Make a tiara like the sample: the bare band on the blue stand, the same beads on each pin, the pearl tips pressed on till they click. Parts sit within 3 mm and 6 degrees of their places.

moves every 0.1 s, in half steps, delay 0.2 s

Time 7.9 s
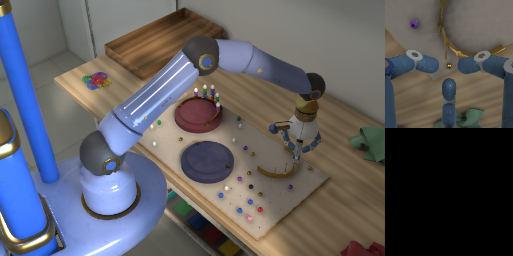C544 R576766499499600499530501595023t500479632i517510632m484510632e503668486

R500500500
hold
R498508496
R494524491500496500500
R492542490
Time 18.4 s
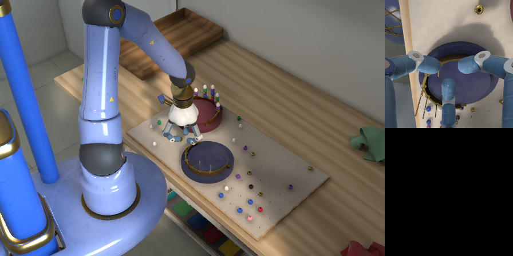C544 R490769518500600499593500537025t500480632i518511633m482510633e449641490

R488522543503462499500
R490522541501464498500
R491520539500466500500
R492516533502472501500
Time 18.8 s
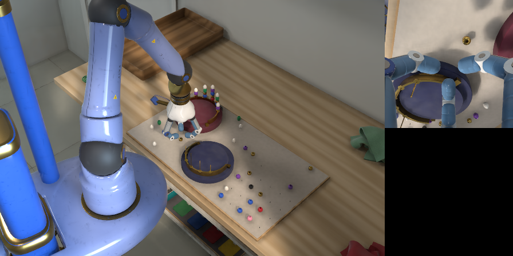C544 R488774528500600500578500562025t500480632i518511633m482510633e450645496

R494510523503480499500
R495504511
R498502503
R500500500500500500500
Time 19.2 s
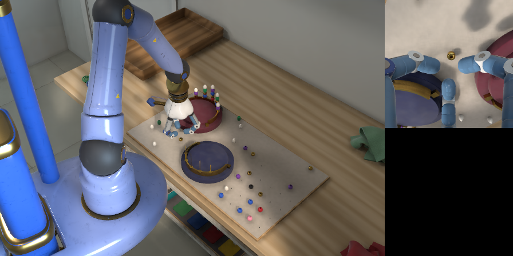C544 R486777534500600500565500576025t500480632i518511633m482510633e451648501

hold
R502502501
R504516501
R506530502
R506534502
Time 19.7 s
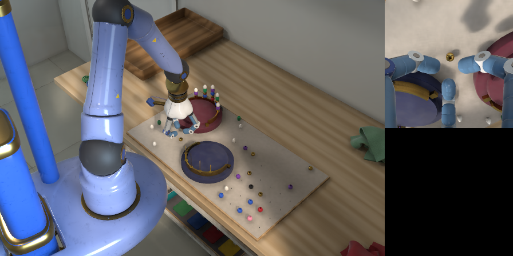C544 R486778534500600500565500576025t500480632i518511633m482510633e451648502

R503534499
R503530499
R500526500
R498516499
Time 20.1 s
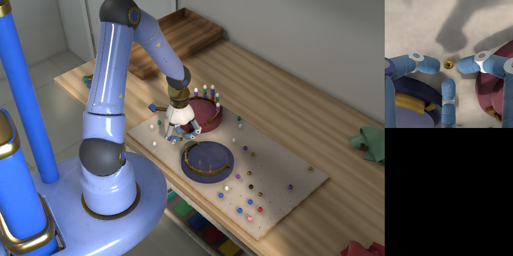C544 R487785534500600500565500576025t500480632i518511633m482510633e455653506

R498506499
Rt500499501
hold
hold
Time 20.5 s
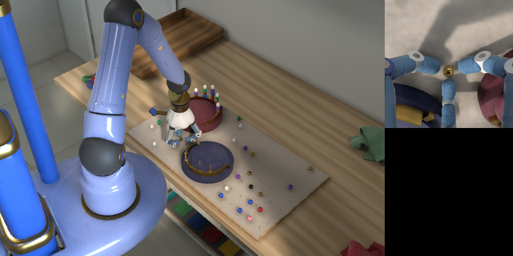C544 R487788535500600500565500576025t500480632i518511632m482510632e456654508

Ri500499501
Rt500499502
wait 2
Rt500498502m500501502
Ri500499502
hold
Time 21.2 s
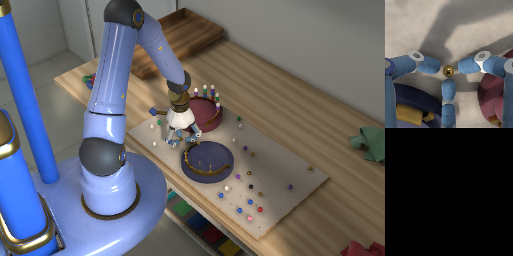C544 R487788535500600500565500576025t500480632i518511632m482510632e456654508

Rt500498502
hold
Rt500501501i497498501m503499501
R497504498t500504500i495497500m505498500
hold
R497504498t500505500i495497500m505497500
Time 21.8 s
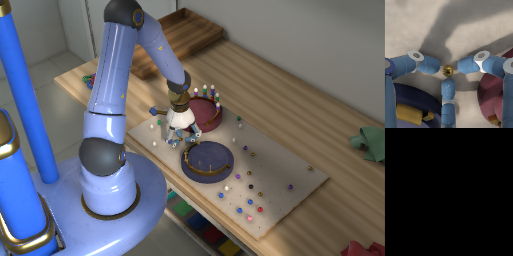C544 R487788535500600500565500576024t500480633i518510633m482510633e456654508

Rt500504500i496497500m504497500
Rt500504500i496497500m504497500
Rt500504500i496497500m504497500
Rt500504500i496497500m504497500
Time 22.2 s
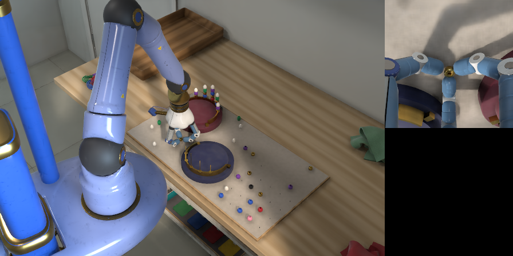C544 R487788534500600500565500576014t500485633i513507633m487507633e456654508

Rt500500499i498499498m502499498
Rt500502497i495497496m505498496
Rt500504496i492496494m508496494
Ri493496495m507496495
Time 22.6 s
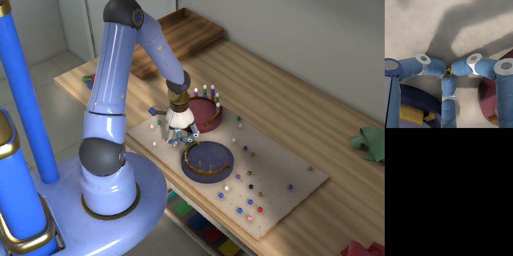C544 R487788534500600500565500576009t500487633i511506633m489506633e456654508

R500500500m506497496
R500492500i494497496
R501482496
R503464481
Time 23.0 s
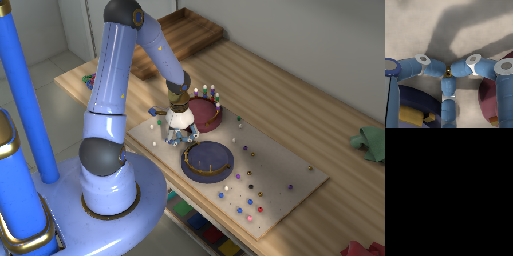C544 R487788534500600500565500576008t500487631i510506632m490506632e456654508

R507452464500498500500e484466458
R510450445e488462449
R513452434e494460441
R514454428e494464436
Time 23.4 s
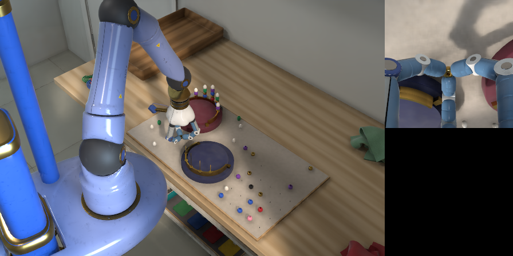C544 R488781530500600500565499576008t500487631i510506632m490506632e454649502

R514456432
R511466447
R507478464
R505490482
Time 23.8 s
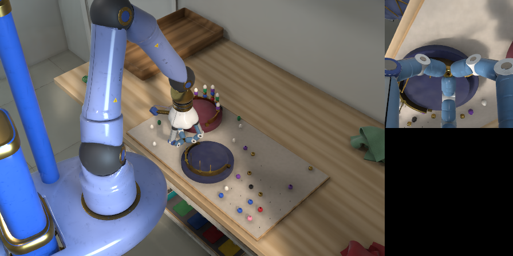C544 R491770516500600501564499577008t500487631i510506632m490506632e453641487

hold
hold
hold
R502510501
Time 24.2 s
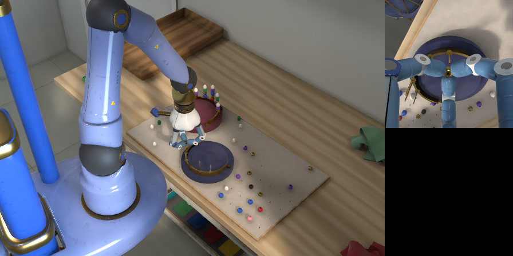C544 R492767511500600500564500576008t500487631i510506632m490506632e453639482

R501520503
R501522503
R500520500
R502522501
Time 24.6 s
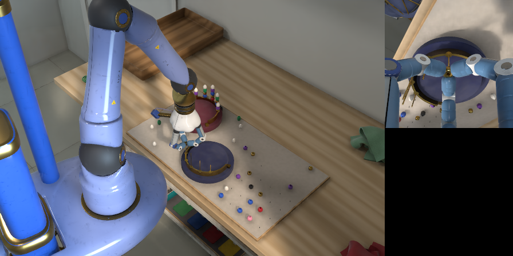C544 R492770511500600500564500577008t500487631i510506632m490506632e453640485

R502526501
R502526501
R503524499
R500514500
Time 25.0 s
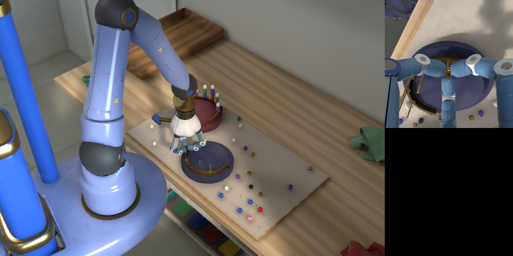C544 R492775511500600500564500577008t500487631i510506632m490506632e456642489

R500504500
hold
hold
hold
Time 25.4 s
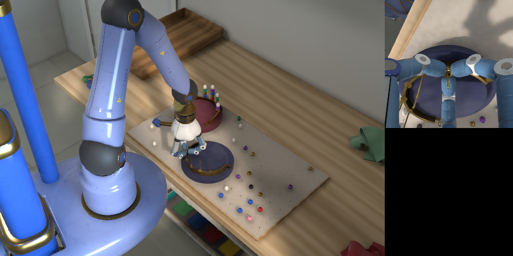C544 R492778511500600500564500576008t500487631i510506632m490506632e458644492

hold
hold
hold
hold
hold
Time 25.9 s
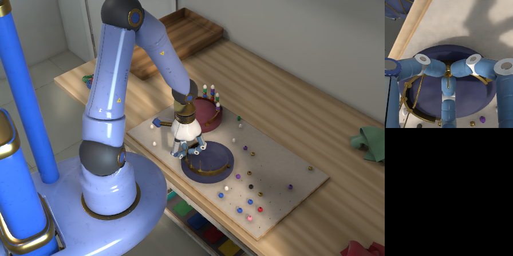C544 R492778511500600500564500576008t500487631i510506632m490506632e458644492

hold
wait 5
Rt500502499i496498498m504497498
Rt500501500i499499500m501499500
Rt500499500i501500500m499500500
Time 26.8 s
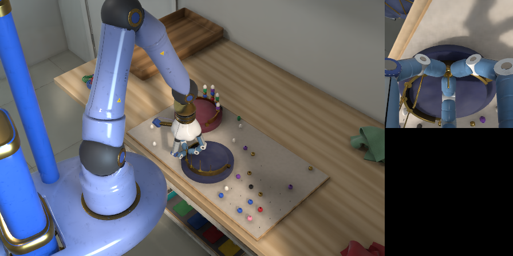C544 R492778511500600500564500576008t500487631i510506632m490506632e458644492

Rt500498500i501501500m499501500
Rt500498499i502501499m498501499
Rt500497499i502502499m498502499
Rt500494500i506504500m495504500
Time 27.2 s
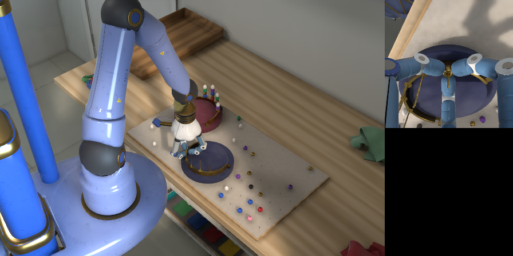C544 R492778511500600500564500577011t500485632i511506632m488506632e458644492

Rt500495501
Rm496502501
Ri502501501
R500496500
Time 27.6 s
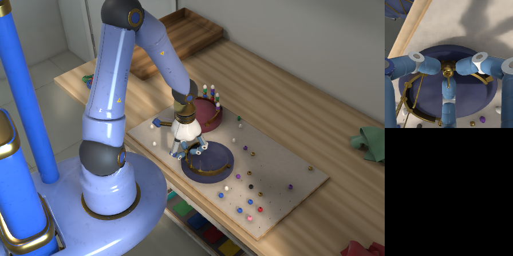C544 R492778511500600500564500576022t500480632i516510632m484510632e458644492

R500488500
R502474501m499501500
R506450502
R521438504500498500500
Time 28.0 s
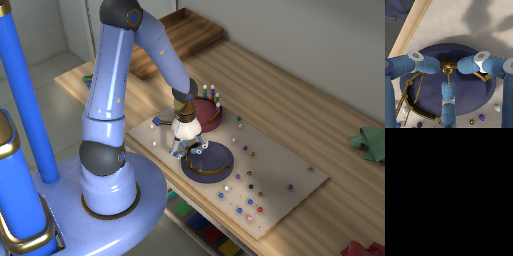C544 R492776511500600500564500577024t500479632i517510633m483510632e458643491

R552452513
R580476520
R593504523
R595524523e554542560
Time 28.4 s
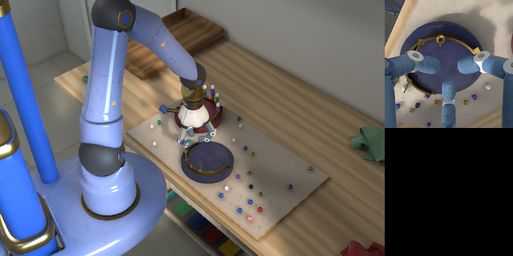C544 R501766514500600501564500577025t500479632i517510633m482510632e455640485

R596534525500498500500
R594536524
R594534521
R587530521502498497500
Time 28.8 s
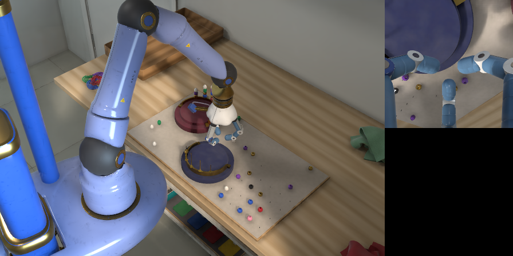C544 R521771519499600499563501578025t500479632i517510633m482511632e467649496

R565524517
R543516512
R521508504
hold
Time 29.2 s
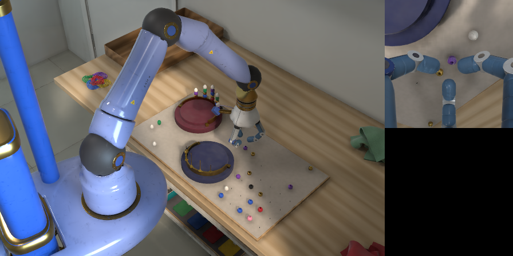C544 R538777523499600500562501578025t500479632i517510633m482511632e480659503

hold
R499514502
R501530503
R501536503
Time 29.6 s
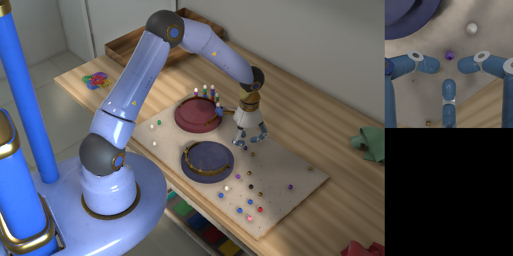C544 R540778524500600500562500578025t500479632i517510633m482511632e481661503

R500534500
R498530499
R500526500
R500514500
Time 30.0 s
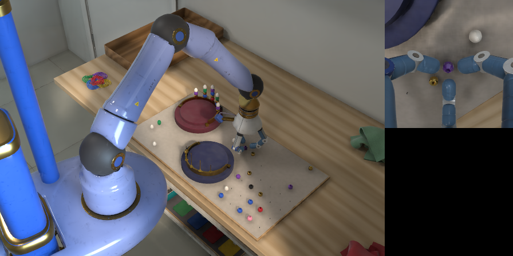C544 R540786524500600500562500578025t500479632i517510633m482511632e484665505

hold
Rt500500501
Rm500500501
Ri501500501
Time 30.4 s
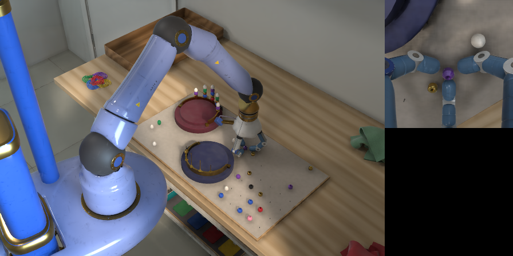C544 R540788524500600500562500578025t500480632i517510632m482510632e486667506

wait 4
R501502498t500504500i496498500m504497500
hold
R501502498t500504500
Rt500504500i496498500m504498500
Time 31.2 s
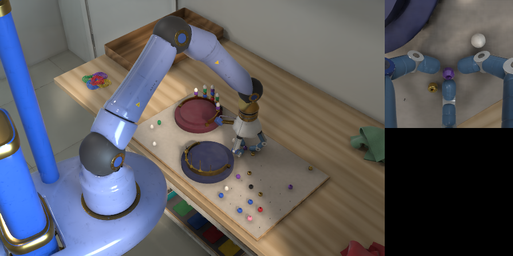C544 R540788524500600500562500578024t500480632i517510633m483510633e486667506

Ri496498500m504498500
Rt500504500i496497500m504498500
Rt500504500i496497500m504498500
Rt500499500i499499500m501500500
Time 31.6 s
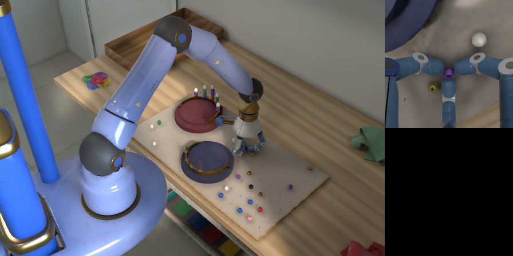C544 R540788524500600500562500578014t500485632i513508632m487507632e486667506

Rt500501498i497498497m503498497
Rt500503497i494497495m506497495
Rt500505497i493496495m507496495
R500498500
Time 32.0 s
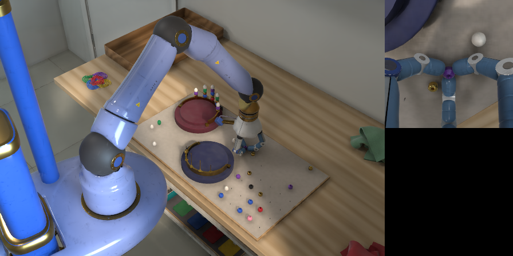C544 R540788524500600500562500578012t500486632i512507633m488507633e486667506

R500490500t500504498
R497482498
R476468493e472474496
R454456489
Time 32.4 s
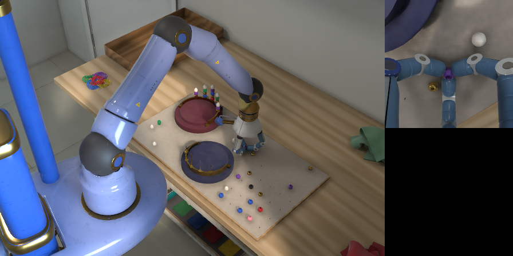C544 R540787524500600500562500578009t500487631i511506631m489506631e485666506

R435456483
R419462477499502502500
R413464479
R413464479
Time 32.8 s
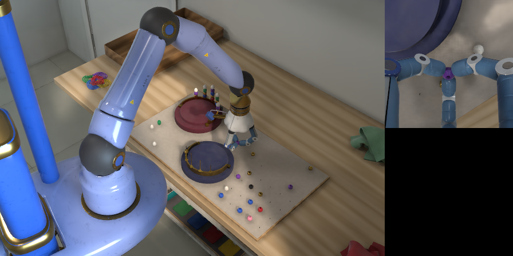C544 R531779521501600501562499578009t500487632i511506632m489506631e477657502

R412464477
R415466477499502502500
R412470477
R416480478
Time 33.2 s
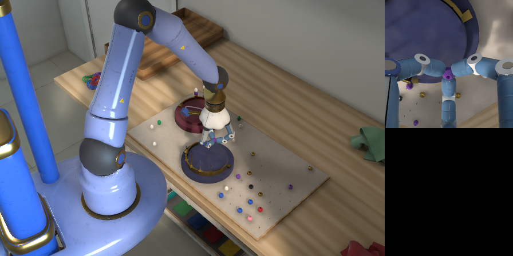C544 R512771516501600501563499578009t500487632i511506632m489506631e463646493

R436496484
R459508490
R480508494
hold
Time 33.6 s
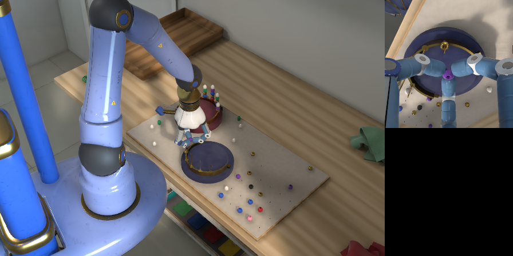C544 R494767512501600501564499577009t500487632i511506632m489506631e454639483

hold
hold
hold
R502508501i494498497m505496497
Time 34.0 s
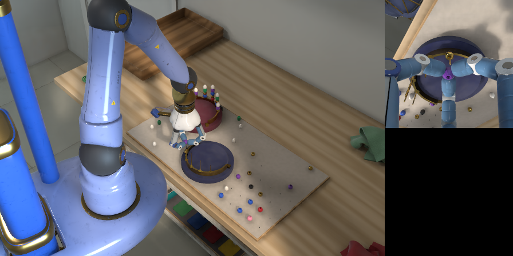C544 R492768511500600500564500577009t500487632i511506632m489506631e453639483

R502518504
R502520504e504512527
R500520500e503510524
R498524499e510512521
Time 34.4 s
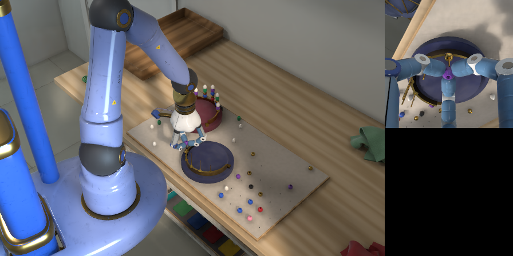C544 R492770511500600500564500577009t500487632i511506632m489506632e454640485

R499528497e516512520
R499520497e511508512
R500506500e505502503
Re501500498
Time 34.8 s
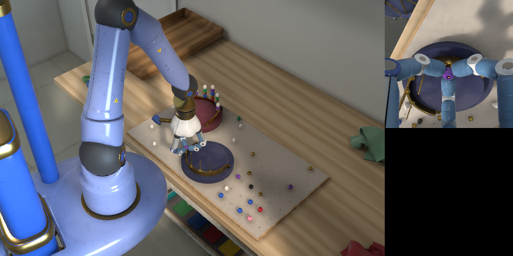C544 R492775511500600500564500577010t500487632i511506632m489506632e456642490

hold
Rt500503498i496498497m504498497
Rt500501499i498499499m502499499
Rt500499500i501500500m499500500
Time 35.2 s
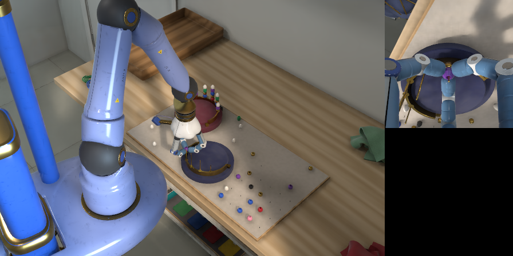C544 R492776511500600500564500577009t500487632i511506632m489506632e456643491

Rt500498500i501501500m499500500
Rt500498500i502501500m498501500
Rt500498500i502501500m498501500
Rt500495500i505503500m495503500
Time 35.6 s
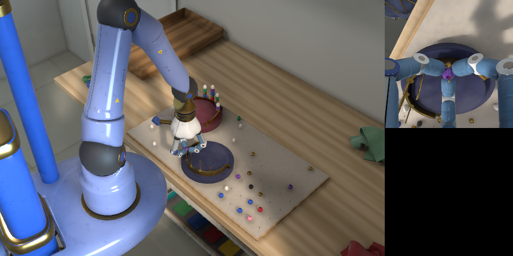C544 R492776511500600500564500577012t500485632i512507632m488506632e456643491

hold
hold
Rt500499501m498502501
R500496500
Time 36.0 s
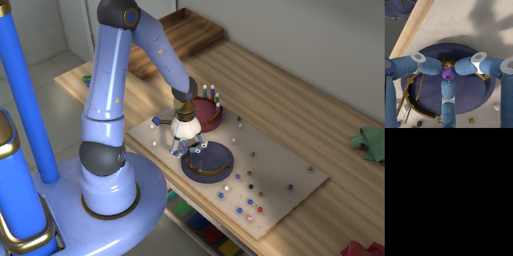C544 R492776511500600500564500577021t500481632i516509632m484509632e457643491

R500486500
R501472498
R506452492500498500500
R514438478500494500500
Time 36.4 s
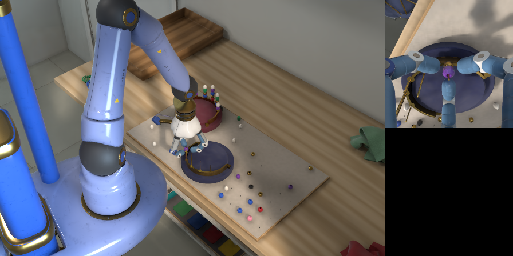C544 R492775511500600500564500577024t500480633i517510632m482510633e456642490

R530444455500484500500
R546460434498476499500
R555482421497472501500
R557504418497470501500
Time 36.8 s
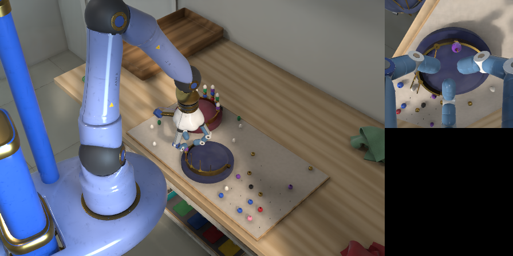C544 R496763506500600501559499581024t500480633i517510632m482510633e453637477

R556520419498470499500
R555532421498470499500
R548550431498474499500
R540564443498480499500
